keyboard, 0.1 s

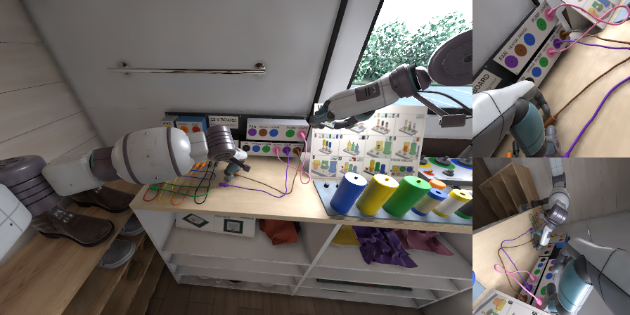R 278 201 445, 6 77 64, -100 1 8, 13, tips 24 35 134, 26 82 135, 8 54 93. L -13 449 505, -18 98 11, -48 1 -88, 16, tips 24 -34 133, 25 -87 136, 9 -54 92. Base. Head 0 35. Camera 454, 0 58 81, 100 0 0

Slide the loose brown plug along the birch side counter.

L> d1 r7 x2 index 1 2 0
